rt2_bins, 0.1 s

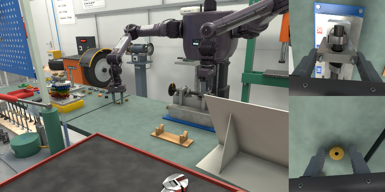R 391 -469 875, 0 0 -100, 50 -86 0, 42. L 360 119 1029, 0 0 -100, 100 0 0, 67. Base. Camera 1321 496 1360, -74 -59 -32, -61 79 -5

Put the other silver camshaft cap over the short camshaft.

0 128 128 128 128 128 128 157 128 128 128 128 128 128 121 128 128 128
